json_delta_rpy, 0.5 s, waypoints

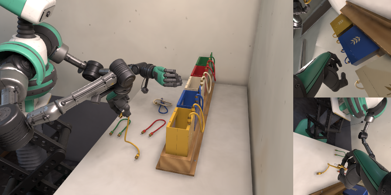R 411 -306 178, 36 12 -93, -53 85 -9, 0, tips 17 36 106, 20 56 108, 6 45 63, -10 43 56, -22 42 51. L 673 -87 208, 98 -19 -3, 19 98 -4, 10, tips 18 -29 106, 18 -65 107, 7 -43 74, -10 -40 66, -21 -39 59. Base. Camera 388 -1156 641, 11 90 -42, 99 -12 -1

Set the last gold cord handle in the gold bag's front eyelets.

{"right": {"position": {"x": 38.1, "y": 19.8, "z": 93.0}, "rotation": {"roll": 7.9, "pitch": -19.2, "yaw": -3.9}, "thumb": {"thumb_x": 2.6, "thumb_y": 13.2, "thumb_z": -7.0}, "index": {"index_x": 1.3, "index_y": -12.7, "index_z": -7.5}, "ring": {"ring_x": -0.1, "ring_y": 0.2, "ring_z": -0.2}, "little": {"little_x": 0.4, "little_y": 0.4, "little_z": 0.5}}, "left": {"position": {"x": -65.4, "y": -34.7, "z": 11.0}, "rotation": {"roll": 1.0, "pitch": 1.6, "yaw": -16.3}, "grip": 0.11, "thumb": {"thumb_x": 0.0, "thumb_y": 0.1, "thumb_z": 0.0}, "index": {"index_x": -0.3, "index_y": -0.6, "index_z": -0.2}, "middle": {"middle_x": 0.0, "middle_y": -0.1, "middle_z": 0.2}, "ring": {"ring_x": -0.1, "ring_y": -0.3, "ring_z": -0.2}, "little": {"little_x": 0.2, "little_y": -0.6, "little_z": -0.7}}, "base": {"forward": 0.0, "left": -0.1, "turn_left": 0.0}}
